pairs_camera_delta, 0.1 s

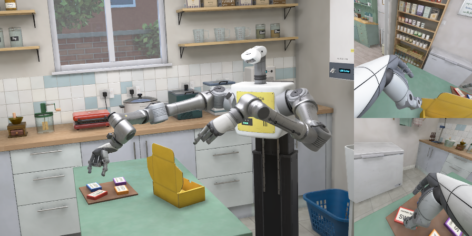R -369 245 1967, -20 96 -17, -79 -6 61, 45, tips 12 9 134, 16 93 136, 7 47 81, -11 44 72. L 95 83 1689, -59 62 52, 54 -19 82, 38, tips 12 -13 134, 16 -89 136, 7 -47 80, -11 -43 72. Base. Camera 713, -6 -98 -19

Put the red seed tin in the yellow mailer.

R: position x=+1 y=+20 z=+4 rotation rx=+0.1 ry=+0.0 rz=+0.0 grip=-1 thumb thumb_x=+0 thumb_y=+0 thumb_z=+0 index index_x=+0 index_y=+0 index_z=+0 middle middle_x=+0 middle_y=+0 middle_z=+0 ring ring_x=+0 ring_y=-1 ring_z=-1 | L: position x=+1 y=+20 z=+4 rotation rx=+0.1 ry=-0.1 rz=+0.1 grip=-1 thumb thumb_x=+0 thumb_y=-1 thumb_z=+0 index index_x=+0 index_y=+0 index_z=+0 middle middle_x=+0 middle_y=+0 middle_z=+0 ring ring_x=+0 ring_y=+0 ring_z=+0
